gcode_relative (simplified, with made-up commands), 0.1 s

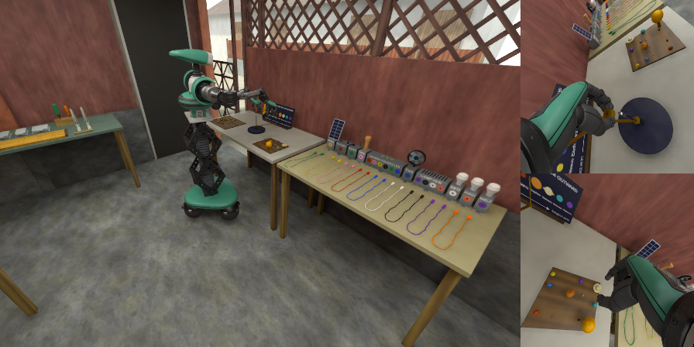R 500 -316 1071, 0 0 -100, 100 2 0, 20, tips 15 22 125, 15 72 125, 6 43 74, -10 40 66, -22 39 60. L 534 67 991, 7 -1 -100, -53 85 -5, 14, tips 14 -32 124, 23 -60 124, 6 -64 125, -10 -43 56, -22 -42 50. Base. Camera -320 -1976 1659, 34 78 -53, 92 -40 -1

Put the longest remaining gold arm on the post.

T1 G91 G1 X0.0 Y0.0 Z0.0 A0.0 B0.0 C0.0 S20.1
T2 G91 G1 X-1.6 Y-1.1 Z-0.6 A0.6 B-0.6 C0.0 S0.0
